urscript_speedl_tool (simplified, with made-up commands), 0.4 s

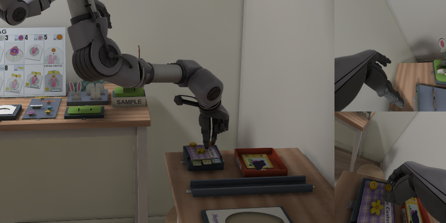R 122 560 1439, 0 100 -2, 31 2 95, 25, tips 15 27 124, 22 67 126, 5 66 125, -11 40 65, -27 38 59. L -286 327 2129, 0 100 0, -73 0 -68, 96, tips 15 12 123, 26 -105 124, 5 -106 125, -16 -106 122, -40 -102 103. Base. Camera 609, 0 31 95, 100 0 0

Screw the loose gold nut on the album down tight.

right: speedl(in_tool([-0.006, -0.001, -0.001, -0.01, 0.00, -2.09]), a=5)
right: rq_move(201)
right: set_thumb([0.000, 0.006, 0.003])
right: set_index([0.000, -0.012, 0.000])
right: set_middle([0.000, -0.010, 0.002])
right: set_ring([0.000, 0.000, 0.003])
right: set_little([0.000, 0.000, 0.000])
left: speedl(in_tool([0.000, 0.000, 0.000, 0.00, 0.00, 0.00]), a=5)
left: rq_move(0)
left: set_thumb([0.000, 0.000, 0.000])
left: set_index([0.000, 0.000, 0.000])
left: set_middle([0.000, 0.000, 0.000])
left: set_ring([0.000, 0.000, 0.000])
left: set_little([0.000, 0.000, 0.000])
set_base([0.000, 0.000, 0.000])
